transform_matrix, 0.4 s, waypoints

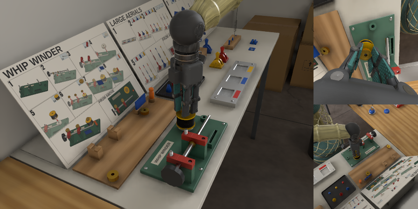R 768 22 94, 0 1 -100, -82 57 1, 26. Camera 557 653 537, 36 -75 -55, -91 -40 -5
matrix: -0.566 -0.824 0.001 0.768 -0.824 0.566 0.011 0.022 -0.009 0.006 -1.000 0.094; gripper: 0.026

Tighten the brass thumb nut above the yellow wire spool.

matrix: -0.983 -0.183 0.001 0.768 -0.183 0.983 0.012 0.022 -0.003 0.011 -1.000 0.093; gripper: 0.000
